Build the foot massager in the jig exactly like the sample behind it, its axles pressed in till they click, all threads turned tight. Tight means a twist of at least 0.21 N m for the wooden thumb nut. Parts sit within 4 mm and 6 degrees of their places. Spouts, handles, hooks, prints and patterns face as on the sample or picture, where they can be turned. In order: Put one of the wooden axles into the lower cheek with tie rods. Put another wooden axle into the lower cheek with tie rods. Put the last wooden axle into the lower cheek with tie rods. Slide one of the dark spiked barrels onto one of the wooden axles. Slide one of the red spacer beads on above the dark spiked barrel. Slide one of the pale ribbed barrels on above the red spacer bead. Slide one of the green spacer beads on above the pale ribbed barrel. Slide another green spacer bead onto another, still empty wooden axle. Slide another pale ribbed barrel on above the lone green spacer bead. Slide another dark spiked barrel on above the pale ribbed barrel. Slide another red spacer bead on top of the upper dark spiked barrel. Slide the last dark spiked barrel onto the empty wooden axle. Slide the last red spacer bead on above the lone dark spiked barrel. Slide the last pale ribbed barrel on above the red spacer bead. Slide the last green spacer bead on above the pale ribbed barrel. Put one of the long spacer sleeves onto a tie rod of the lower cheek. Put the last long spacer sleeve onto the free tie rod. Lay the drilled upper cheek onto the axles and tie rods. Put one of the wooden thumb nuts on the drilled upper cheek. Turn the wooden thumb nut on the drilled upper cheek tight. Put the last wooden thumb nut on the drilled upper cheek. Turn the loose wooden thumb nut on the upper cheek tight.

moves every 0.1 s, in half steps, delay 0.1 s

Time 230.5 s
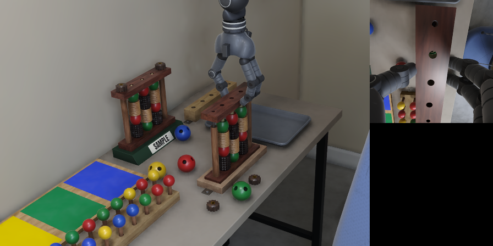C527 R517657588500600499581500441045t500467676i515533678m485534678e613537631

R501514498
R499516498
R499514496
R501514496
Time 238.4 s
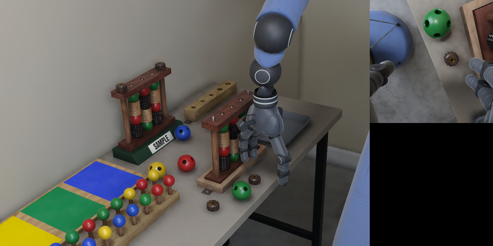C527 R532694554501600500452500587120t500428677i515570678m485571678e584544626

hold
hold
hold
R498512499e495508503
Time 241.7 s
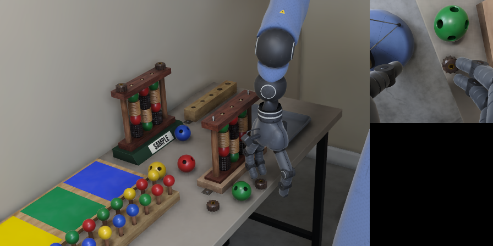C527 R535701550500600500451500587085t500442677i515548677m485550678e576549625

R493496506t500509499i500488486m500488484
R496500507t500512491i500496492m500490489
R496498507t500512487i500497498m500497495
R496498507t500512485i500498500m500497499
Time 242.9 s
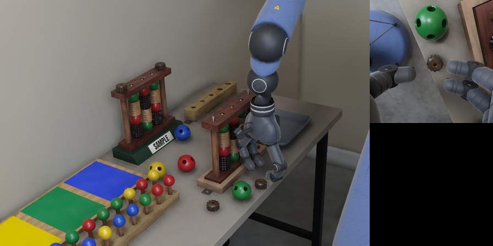C527 R531700556500600500452500587041t500467659i515531660m485530660e581549627

Ri500501500m500501500
hold
hold
R499484498
R499468498e524478496
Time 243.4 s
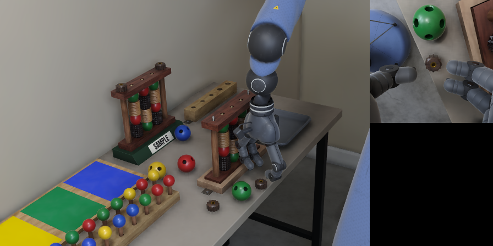C527 R531700557500600500451500587040t500468659i515531660m485530660e581549628

R501448498e535464491
R501432496e545456490
R499416498e557450487
R499406498e566446485
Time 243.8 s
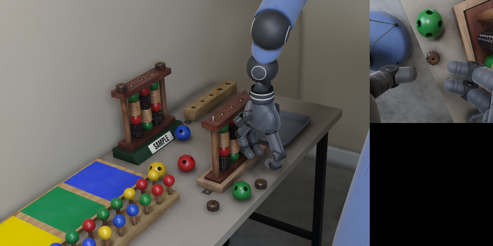C527 R531690557500600500451500587040t500468659i515531660m485530660e588541625

R499400498e568446482
R501408496500504500500e562454484
R501446496499516498500
R498484499499528498500
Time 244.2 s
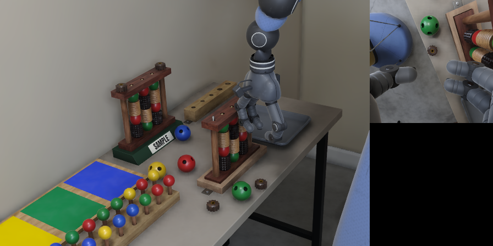C527 R531669557499600500453500588040t500468659i515531660m485530660e602529621

R496506499499534498500
R499516498500534500500
R501534496500530500500e480520509
R501552496500522500500
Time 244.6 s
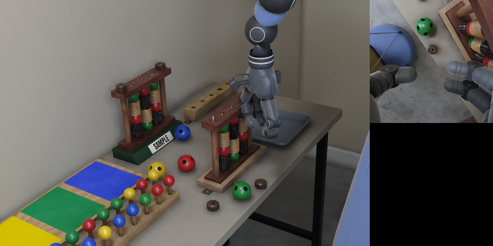C527 R530669557500600500474500597040t500468659i515531660m485530660e602530622

R499570498
R499582498
R499580498e449552518
R501568498
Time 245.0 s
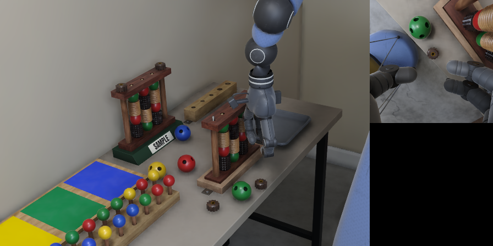C527 R530684557501600500484501599040t500468659i515531660m485530660e592539625

R501554498
R501542498
R499530498
R499520498
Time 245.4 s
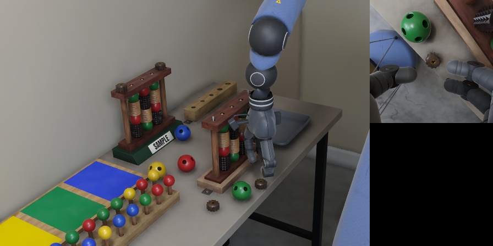C527 R530697557501600500484500599040t500468659i515531660m485530660e583547628

hold
R501500496
hold
hold
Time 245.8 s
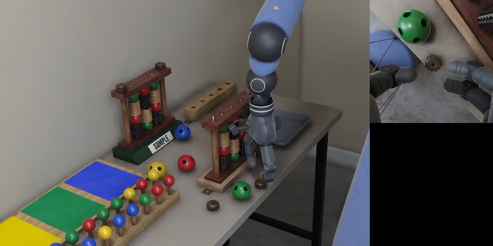C527 R530700557500600500484500599040t500468659i515531660m485530660e582550628

R500510500
R500522500502502499500e486516504
R500530500e481522505
R500532500e484526508
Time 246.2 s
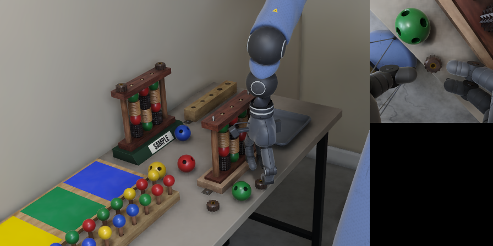C527 R530703557500600500484500599040t500468659i515531660m485530660e580551628

R500528500e488526509
R499522498e490522509
R499516498e494516510
R499512498
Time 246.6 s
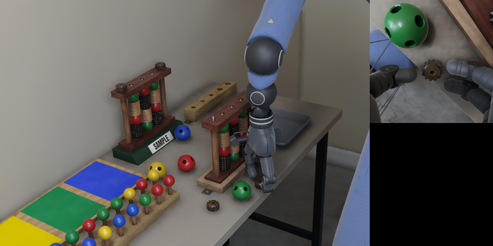C527 R530709557501600500484500599040t500468659i515531660m485530660e576556629

hold
hold
hold
hold
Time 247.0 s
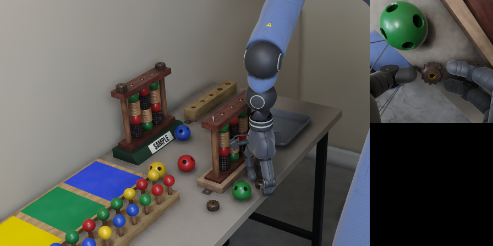C527 R530711557500600500484500599040t500468659i515531660m485530660e575557630

Rt500505500i500495500m500495500
hold
Rt500505500i500495500m500495500
Rt500503500i500495500m500495500
Rt500502500i500495500m500495500
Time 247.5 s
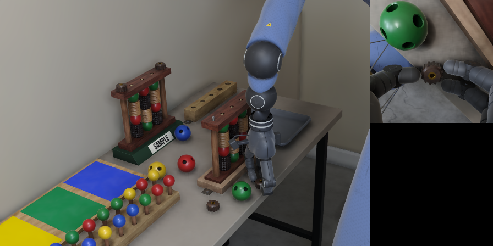C527 R530711557500600500484500599031t500473659i515526660m485526660e575557630

Rt500502500i500495500m500495500
Rt500503500i500495500m500495500
Rt500499500i500499500m500501500
Rt500503498i500497499m500498499
Rt500507496i500495497m500495497
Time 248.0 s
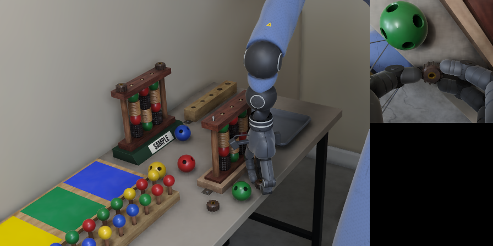C527 R530711557500600500484500599025t500474659i515521661m485521660e575557630

Rt500510495i500492496m500492497
Rm500493497
R501490498t500510496i500491496m500492497
R501476498
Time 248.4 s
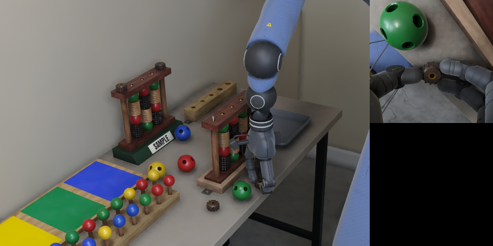C527 R530711557500600500484500599022t500476657i515521660m485520660e575557630

R499458496i500490496
R499440496
R499420498e551444491
R501406498e562432486
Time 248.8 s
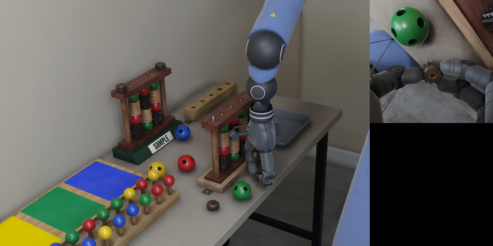C527 R530702557500600501484499599022t500476658i515521660m485519660e580551629

R501396496e568432482
R501394496e572436483
R498394499500498500500e572442481
R494392500500496500500e569446480
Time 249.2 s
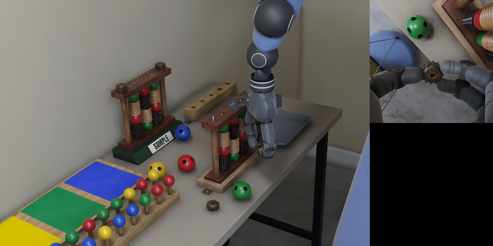C527 R530681557500600501484499599022t500476658i515521660m485519660e594536624

R479406506499488498500e551458480
R456430512499476498500e518474481
R441452518499468498500e496486485
R437462519500464500500e485490483
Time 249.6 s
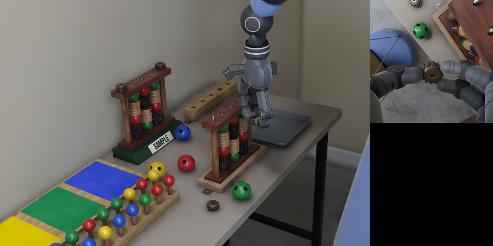C527 R527663558500600500478500597022t500476658i515521660m485519660e604526619

R441470518502464499500e481490484
R442474517502464499500e477492483
R446480516500468500500e476496486
R452486515501474502500
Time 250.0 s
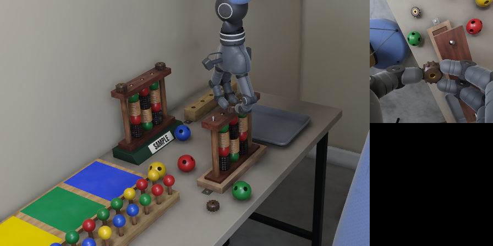C527 R512655564501600500450500586022t500476658i515521660m485519660e600523615

R466492511502482501500t500509497i500490495m500492496
R477498506502490501500
R486500502501496502500
hold
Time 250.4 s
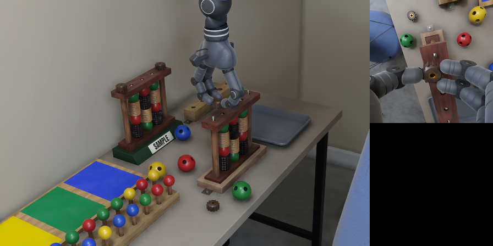C527 R504653567500600500438500578022t500476658i515521660m485519660e596523613

hold
hold
hold
R493502489
